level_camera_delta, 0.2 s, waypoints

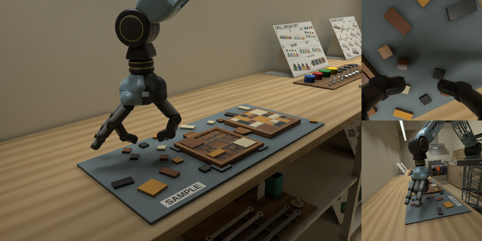R -96 317 715, 0 100 0, -99 0 -12, 47, tips 0 -36 158, 30 125 157, 0 34 160, -30 125 157. Camera 376, -1 35 94, 100 3 0

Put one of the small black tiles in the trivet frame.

R459514503500520501501t500499500i500500501m500500500r500500500
